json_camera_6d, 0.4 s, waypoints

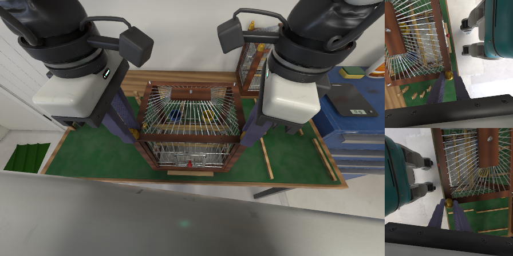R 124 16 308, 0 54 84, 32 -79 51, 24. L -137 9 312, 0 54 84, -7 84 -54, 24. Base. Head 7 57. Camera 1350, 0 -54 -84
{"right": {"position": [0.124, 0.016, 0.308], "rotation": [-0.946, -0.272, 0.177, 0.325, -0.794, 0.514], "gripper": 0.024}, "left": {"position": [-0.137, 0.009, 0.312], "rotation": [0.998, 0.059, -0.033, -0.067, 0.841, -0.536], "gripper": 0.024}, "base": [0.000, 0.000, 0.000], "head": [0.122, 0.998]}

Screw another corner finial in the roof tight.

{"right": {"position": [0.122, 0.015, 0.310], "rotation": [-0.390, -0.774, 0.499, 0.921, -0.328, 0.211], "gripper": 0.014}, "left": {"position": [-0.136, 0.009, 0.313], "rotation": [0.613, 0.665, -0.427, -0.790, 0.514, -0.333], "gripper": 0.014}, "base": [0.000, 0.000, 0.000], "head": [0.120, 0.998]}
